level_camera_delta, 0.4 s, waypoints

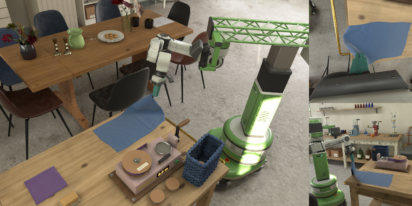R 57 950 1265, -17 97 -20, -57 -26 -78, 2. Camera 1966, 3 63 78, 100 -5 0

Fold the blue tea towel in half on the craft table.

R503499440485532503502
